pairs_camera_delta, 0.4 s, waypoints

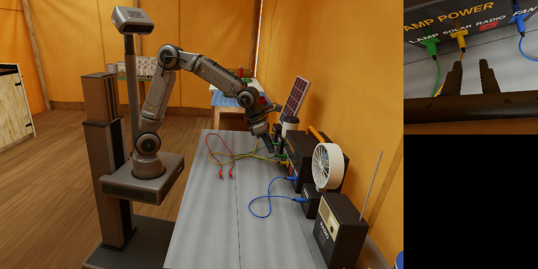R 274 55 969, 44 88 20, -27 34 -90, 25. Base. Camera 511, 2 -93 -37

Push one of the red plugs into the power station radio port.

position x=-72 y=+4 z=-11 rotation rx=-3.3 ry=+26.5 rz=+11.0 | base forward=+0 left=+0 turn_left=+0.0
